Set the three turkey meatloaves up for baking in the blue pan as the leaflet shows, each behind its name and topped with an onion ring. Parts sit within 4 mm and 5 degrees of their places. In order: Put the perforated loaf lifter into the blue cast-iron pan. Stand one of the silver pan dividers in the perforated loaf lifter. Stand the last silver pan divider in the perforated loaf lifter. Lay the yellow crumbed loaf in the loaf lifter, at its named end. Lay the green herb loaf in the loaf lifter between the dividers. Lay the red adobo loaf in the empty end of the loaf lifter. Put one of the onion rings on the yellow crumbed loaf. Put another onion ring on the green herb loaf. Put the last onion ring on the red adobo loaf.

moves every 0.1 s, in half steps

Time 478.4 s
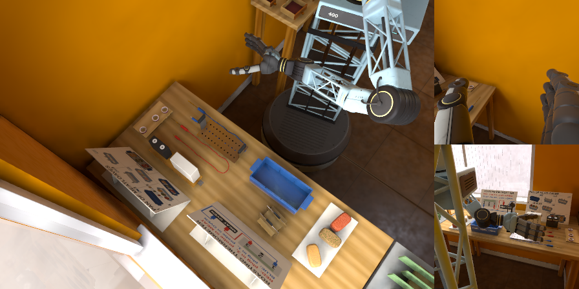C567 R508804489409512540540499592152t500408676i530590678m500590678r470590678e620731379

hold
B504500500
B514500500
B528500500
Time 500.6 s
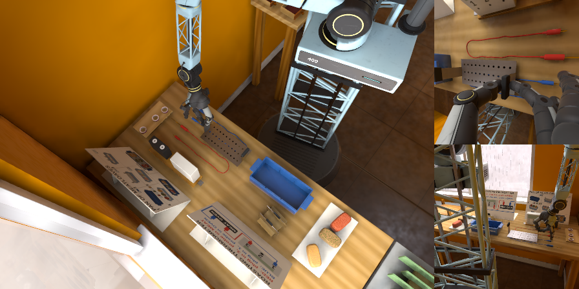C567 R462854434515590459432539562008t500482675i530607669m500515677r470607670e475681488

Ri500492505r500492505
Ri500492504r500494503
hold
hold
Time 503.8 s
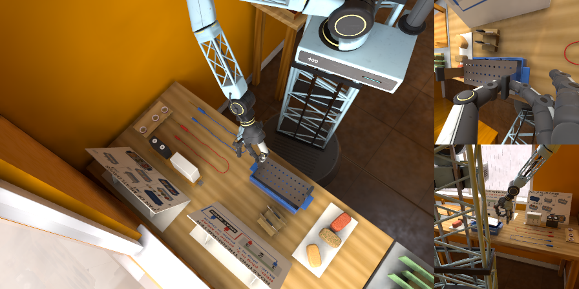C567 R523834378524585453434550556009t500482676i530595676m500514677r470596676e471684473

R502510498500500500500
R502510498500502502500
R502510500502502502500
R502510500
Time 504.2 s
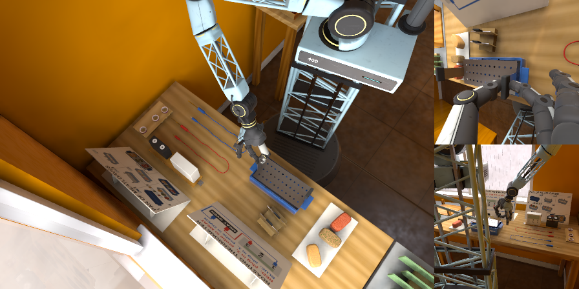C567 R523836378522586453434549557009t500482676i530595676m500514677r470596676e470687472

R500510498500500500500
R500510500
R500508502
R498508502
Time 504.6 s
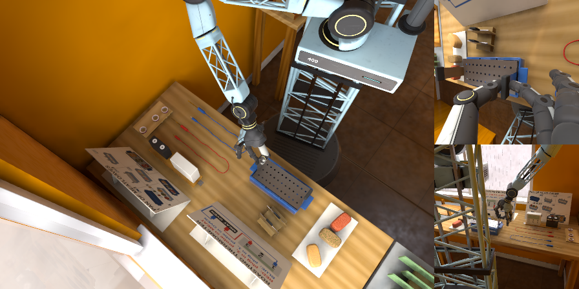C567 R523839378522586454433547558009t500482676i530595676m500514677r470596676e470689472

R498510502
R498510504
R498508504
R500508502
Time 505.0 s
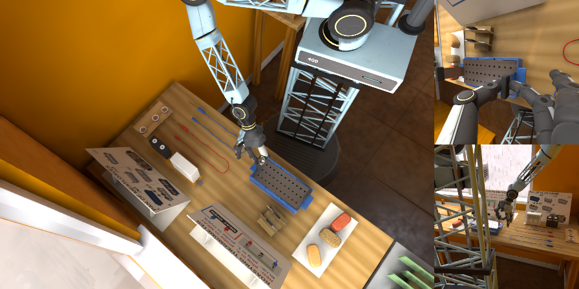C567 R522841379522586454433547558009t500482676i530595676m500514677r470596676e470691472

R502508498500500500500
R502510498
R502508498500500500500
hold
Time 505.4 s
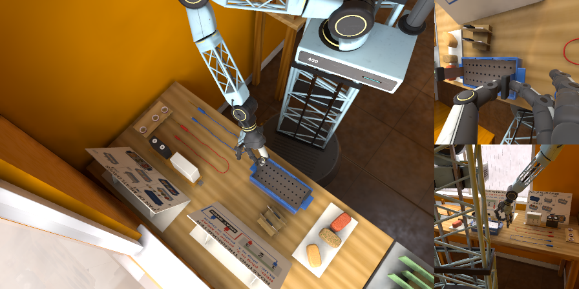C567 R523843378521587455433546558009t500482676i530595676m500514677r470596676e470694471

hold
hold
R502514498500500502500
R504532496502500504500
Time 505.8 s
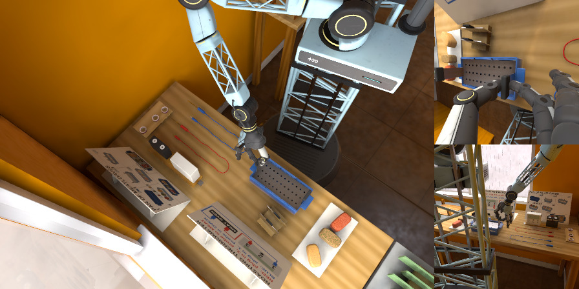C567 R523845378520587455432545558009t500482676i530595676m500514677r470596676e469695471

R504534496502500504500
R504526498
R502522500
R502522500502500500500t500517493m500476489r500499500
